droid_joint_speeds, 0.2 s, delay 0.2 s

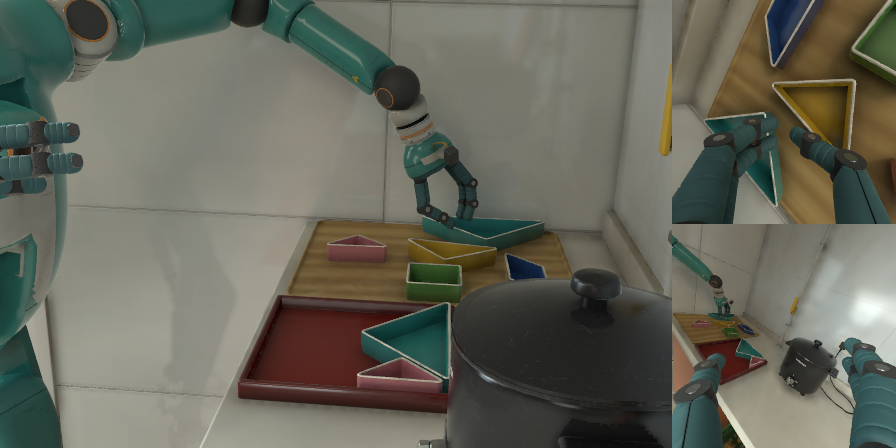R joints 23 45 10 125 98 -54 39, 443 -161 338, 48 88 -7, 81 -41 42, 126, tips 0 -75 146, 12 74 147, -12 74 147. L joints 42 98 -59 87 -99 43 -110, 449 645 81, 37 25 -89, -46 -79 -41, 11, tips 0 15 145, 12 -14 146, -12 -14 147. Torso joints 479. Base. Camera 1003 -600 521, -51 80 -32, 84 54 1

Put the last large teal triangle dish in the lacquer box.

[0.00, 0.00, 0.00, 0.00, 0.00, 0.00, 0.00, 0.00, 0.000, 0.000, 0.000, 0.000, 0.000, 0.000, 0.000, 0.000, 0.000, -0.05, -0.05, -0.01, -0.20, 0.12, -0.05, 0.00, 0.91, 0.000, 0.000, 0.000, 0.000, 0.000, 0.000, 0.000, 0.000, 0.000, 0.000, 0.000, 0.000, 0.00]
